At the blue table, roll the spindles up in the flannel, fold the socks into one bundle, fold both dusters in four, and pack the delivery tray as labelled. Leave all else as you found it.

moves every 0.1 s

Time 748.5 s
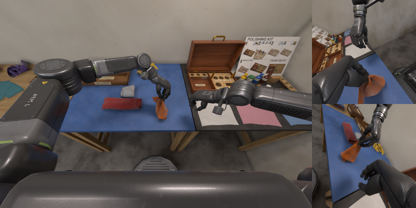C555 R552619326498600501431498573014t515532624i521561625m504561625r487562622l473564609e632551264 L509618340500595470400500499000t513460625i521448626m505448626r487453622l472451609e423558313 E500554

R498505508502513501500 L498512513505500500500
R497505508502513502500e497503507 L498512514505500500500
R497504506503513502500 L498513513505500500500
R497504504503513501500 L498513512505500500500
R497505502503511501500 L499513512505500500500
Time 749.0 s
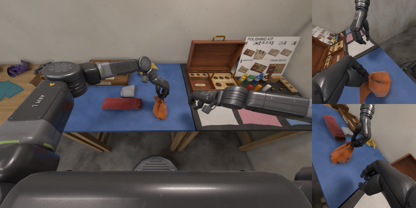C555 R551622330497600506451493587014t515532624i521561625m504561625r487562622l473564609e630554267 L509625348500598478400500499000t513460625i521448626m505448626r487453622l472451609e426561313 E500554

R497505501504508502500 L499513513505500500500
R497506500505506502500 L499514513505500500500
R497505500506505502500 L499515513504500500500
R496505500506505502500 L499514513504500500500
R496505499506506502500 L499514512504500500500
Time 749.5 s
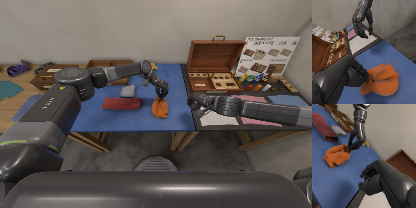C555 R550626331494599516462483591014t515532624i521561625m504561625r487562622l473564609e630559267 L508634356500599486400500499000t513460625i521448626m505448626r487453622l472451609e431566313 E500554

R496504499506506502500 L499513510505500500500
R496504498505505502500 L499513509504500500500
R496504498505504502500 L499512509504500500500
R495504498506503502500 L499511508503500500500e508505499
R496503499506502502500 L499510506503500500500e507504500
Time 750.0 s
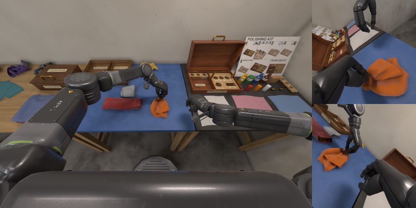C555 R548628331492596526471473592014t515532624i521561625m504561625r487562622l473564609e629564268 L508641361500600493400499500000t513460625i521448626m505448626r487453622l472451609e435570313 E500554

R495503498506501502500 L499510506503500500500e507505499
R495503498506501502500 L499509505
R495503498506501502500 L499508504502500499500
R497501499504501501500
L499501500501500500500
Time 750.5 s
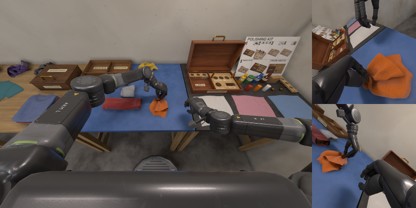C555 R546630331489593536474463589014t515532624i521561625m504561625r487562622l473564609e628568267 L508646364500600496400500500000t513460625i521448626m505448626r487453622l472451609e437573312 E500554

hold
R499499499
hold
hold
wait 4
R488504499504500501500t500494500i500506500m500506500r500506500l500506500
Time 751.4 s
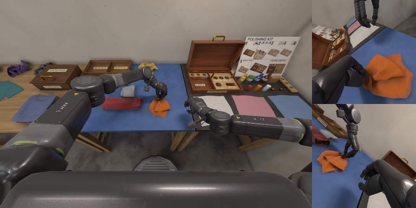C555 R546630331489593536474463589014t515532624i521561625m504561625r487562622l473564609e628568267 L508646364500600497400500500000t513460625i521448626m505448626r487453622l472451609e438573313 E500554

R477509498508500502500t500492500i500508500m500508500r500508500l500508500
R473512499509500502500e484524517
R474512500509499502500t500497500
R476512500509499502500
R478512499509499503500
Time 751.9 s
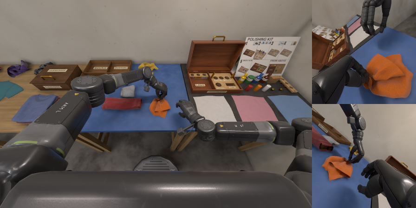C555 R534636332485586549475449582030t515524624i521569625m504569625r487570622l473572609e621581274 L508646364500600497400500500000t513460625i521448626m505448626r487453622l472451609e438573312 E500554

R479512500509500503500
R480512501509500502500
R481512502508500502500e483520507
R482513503507500502500e483517508
R483513504505500502500
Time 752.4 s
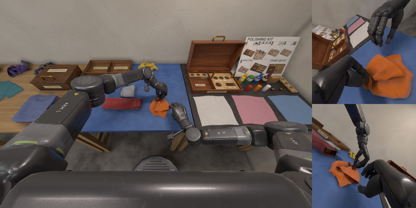C555 R524643334481577561477436573030t515524624i521569625m504569625r487570622l473572609e611593277 L508646364500600497400500500000t513460625i521448626m505448626r487453622l472451609e438573313 E500554

R485513505505500501500
R487511505505500501500
R490508506505500501500
R493504507503500501500
R495502508
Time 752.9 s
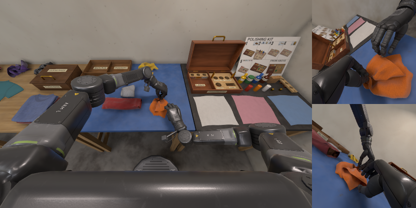C555 R518648338480571567479430568030t515524624i521569625m504569625r487570622l473572609e604599279 L509646364500600497400500500000t513460625i521448626m505448626r487453622l472451609e438573312 E500554

R496500508
R497500508
R497499508
R497499507
R497499506
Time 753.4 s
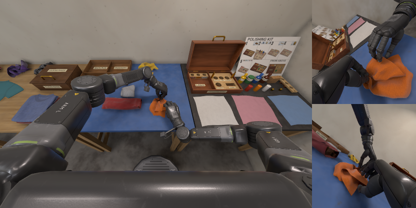C555 R516649342479571567479430568030t515524624i521569625m504569625r487570622l473572609e602600281 L508646364500600497400500500000t513460625i521448626m505448626r487453622l472451609e438573312 E500554

R498499505
R498499505
R498499504
R498499502
hold
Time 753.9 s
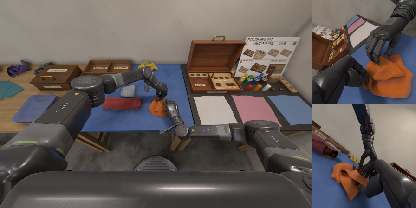C555 R515649345479571567479430568030t515524624i521569625m504569625r487570622l473572609e601600282 L508646364500600497400500500000t513460625i521448626m505448626r487453622l472451609e438573312 E500554

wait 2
Rt500505500i500495500m500495500r500495500l500495500
hold
Rt500505500i500495500m500495500r500495500l500495500
Rt500504500i500495500m500495500r500495500l500495500
Rt500504500i500495500m500495500r500495500l500495500
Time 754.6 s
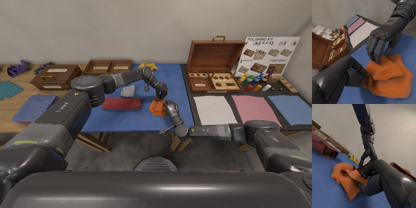C555 R515649345479571567479430568018t515530624i521563625m504563625r487564622l473566609e601600282 L508646364500600497400500500000t513460625i521448626m505448626r487453622l472451609e438573312 E500554

Ri500495500m500495500r500495500l500495500
Rt500504500i500495500m500495500r500495500l500495500
Rt500504500i500495500m500495500r500495500l500495500
Rt500504500i500494500m500494500r500494500l500495500
Rt500504500i500494500m500494500r500494500l500495500
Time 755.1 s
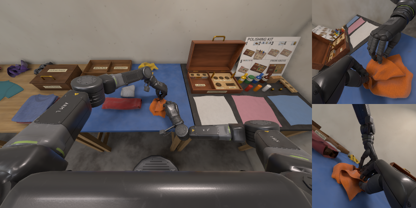C555 R515649345479571567479430568006t515535624i521556626m504556626r487557622l472559609e601600282 L508646364500600497400500500000t513460625i521448626m505448626r487453622l472451609e438573312 E500554

Rt500504500i500494500m500494500r500494500l500495500
Rt500505500i500494499m500494500r500494500l500494500
Rt500505500i500494499m500494500r500495500l500494500
Rt500507499
Ri499497499m501497499
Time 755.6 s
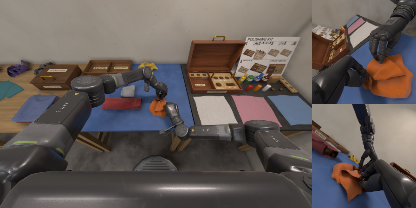C555 R515649345479571567479430568000t515537626i522551626m503549627r487547622l472550610e601600282 L508646364500600497400500500000t513460625i521448626m505448626r487453622l472451609e438573312 E500554

Rt501512496i499493498m501496497
Rt501519493i498489496m501494496
Rt502524490i498486494m501492495
Rm501493496
hold
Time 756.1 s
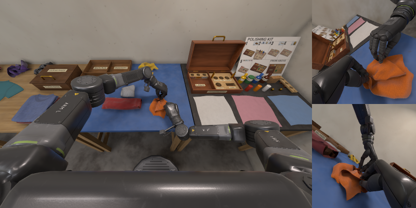C555 R515649345479571567479430568000t514539625i519551626m504548626r487547622l472549609e601600282 L508646364500600497400500500000t513460625i521448626m505448626r487453622l472451609e438573312 E500554

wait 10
Lt504479492i499509496m500506497r500498500l499498501
L500499499t503494497i500497500m499496499r500493500l498490501
Lt502510499i500487500m499487499r499483501l499483501
Lt502516500i499483501m500484500r500482500l500481500
Lt502518500i499483499m500486500l501489499
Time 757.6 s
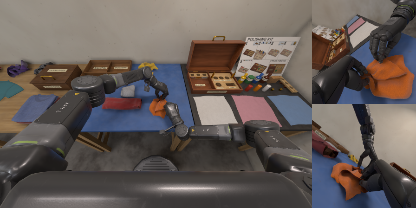C555 R515649345479571567479430568000t514539625i519551626m504548626r487547622l472549609e601600282 L509646364500600497400500500020t515470624i521436627m504435626r487437622l471433610e438573312 E500554

Lt500510500r501492499l501493499
Li500496499r500494500l501496499
Lr500496500l501497500
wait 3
L500498499
hold
hold
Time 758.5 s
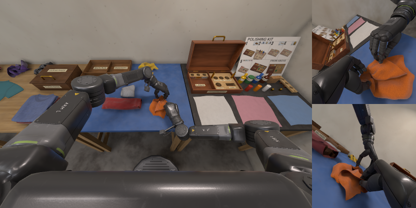C555 R515649345479571567479430568000t514539625i519551626m504548626r487547622l472549609e601600282 L509646364500600497400500500032t515477624i521430626m504430625r487430622l473428609e438573312 E500554

L499498499
hold
R500498499 L498495499501499500500
R501497499 L497492499501498500500
R502494498e503495502 L496487500502497500500
R504492498501500500500 L494483501502497500500
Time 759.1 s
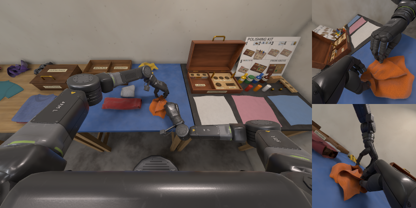C555 R516648345479571567479430568000t514539625i519551626m504548626r487547622l472549609e602599282 L508643364500600498400500497032t515477624i521430626m504430625r487430622l473428609e435571313 E500554

R505491498 L493480501501497500500
R506491498 L491480500501496500500
R506490499 L490482499502494499500
R506490499499500500500 L488485497502490497500e477484499
R506491499498501500500 L486486495501487496500e472483496
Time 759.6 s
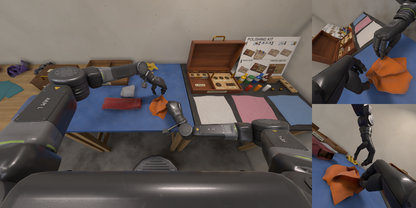C555 R519644344479571567479429568000t514539625i519551626m504548626r487547622l472549609e606596281 L504634365501600501401501486032t515477624i521430626m504430625r487430622l473428609e425563313 E500554

R506490500498501499500 L483486492501485496500
R507490501498501499500 L482487490501485497500
R507489501498502499500 L481487489501486497500
R508490501497502499500 L480489487501486496500
R508490502 L481490486501486496500
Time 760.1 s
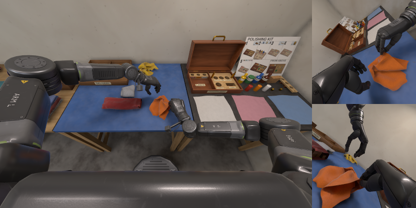C555 R523639345482574565480433572000t514539625i519551626m504548626r487547622l472549609e609592281 L494627360507600505408508461032t515477624i521430626m504430625r487430622l473428609e410551308 E500554

R507490502498501500500e505489502 L482492487501486496500
R506491501498501500500 L484495487501486497500e490475493
R506491502498502499500 L486498486500487497500
R505491502498501499500 L488499485502488496500
R504491502498501499500 L488500486504488495500
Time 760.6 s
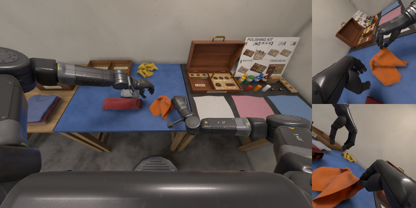C555 R527635346484577562481436574000t514539625i519552626m504548626r487547622l472549609e612587281 L487626353512599510421515441032t515477624i521430626m504430625r487430622l473428609e399546302 E500554

R505490502 L487499487506488495500
R505491502498501500500 L487499487506488496500
R505491502498501500500 L489499486506488496500
R505491503498501499500 L490500486505489496500
R506491504 L490502485505489496500
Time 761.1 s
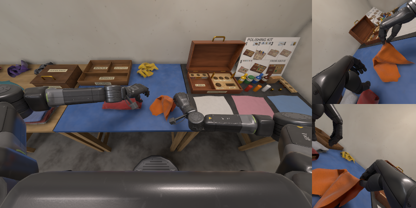C555 R530631348486579560482439577000t514539625i519552626m504548626r487547622l472549609e614584281 L481626347517596523438528427032t515477624i521430626m504430625r487430622l473428609e387565291 E500554

R505491504498501500500 L491502485506488496500
R504491504498501500500 L491502484506488496500e491521483
R504491504 L492503483505489496500
R504491504498500499500 L493504483505489496500
R503491504 L494503485505490496500
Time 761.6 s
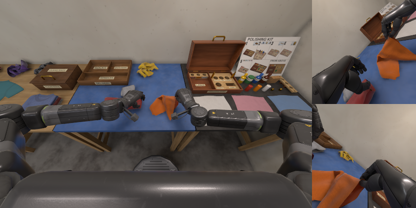C555 R532626351487581557482441579000t514539625i519552626m504548626r487547622l472549609e616580282 L476627339518592535457539419032t515477624i521430626m504430625r487430622l473428609e382576281 E500554

R502495502499501500500 L497502491503494497500
hold
hold
hold
hold
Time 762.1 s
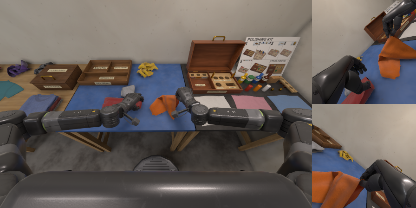C555 R533625351488582556483442580000t514539625i519552626m504548626r487547622l472549609e616579282 L475628337518590539463543418032t515477624i521430626m504430625r487430622l473428609e382579279 E500554

L500499499
hold
hold
hold
hold
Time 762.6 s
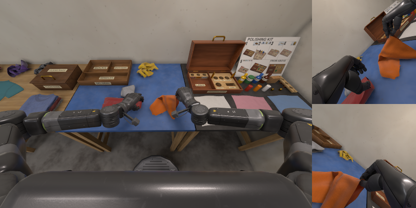C555 R533625351488582556483442580000t514539625i519552626m504548626r487547622l472549609e616579282 L475628337518590539462543418032t515477624i521430626m504430625r487430622l473428609e382579279 E500554

hold
hold
hold
hold
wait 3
R500499500498494498500 L501498498498505502500t500502500i500498500m500498500r500498500l500498500
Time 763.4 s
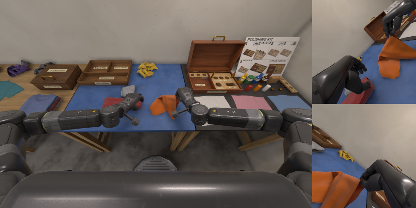C555 R533625351488582556483442580000t514539625i519552626m504548626r487547622l472549609e616579282 L475628337518590539462543418032t515477624i521430626m504430625r487430622l473428609e382579279 E500554

R500499502495488497500 L501496497496509504500r500497500l500497500
R501499503494485496500e509478499 L503496497496511504500
R501499502494485496500 L504497497496512503500
R500498501494485497500 L505498497495512504500
R500498501494485497500 L506498496495512504500
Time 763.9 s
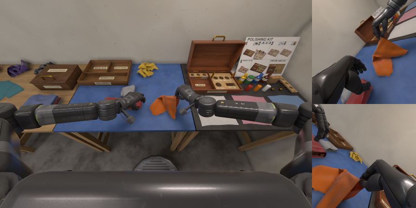C555 R533625352481588544459452578000t514539625i519552626m504548626r487547622l472549609e620569281 L477627336518594528444533424036t515478624i521428626m504428625r487427622l473425609e380571282 E500554

R500498502494485496500 L508498496495512504500
R500499503494485496500 L508498497495512504500
R499499502494485497500 L509498497495512504500
R499498502494485497500 L510498496495511504500e510476517
R499498502494486496500 L510498496496511504500
